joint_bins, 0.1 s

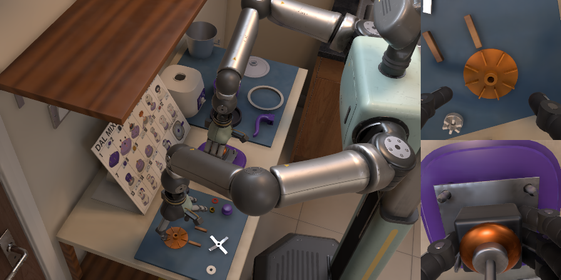R joints 100 17 -116 105 -65 3 104, 477 -60 87, 1 0 -100, 31 95 0, 51, tips 0 -36 145, 23 34 147, 0 34 147, -23 34 147. L joints 104 34 -127 91 -60 11 20, 570 248 78, 0 0 -100, 59 81 0, 75, tips 0 47 145, 23 -102 129, 0 -46 147, -23 -102 129. Torso joints 812. Base. Camera 427 989 1291, 5 -67 -74, -99 -13 5

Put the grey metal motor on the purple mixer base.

128 128 128 128 128 128 128 77 128 113 132 128 137 130 128 137 130 128 138 130 128 128 128 128 128 128 128 154 128 128 128 128 128 128 128 128 128 128 128 128 128 128 128 128
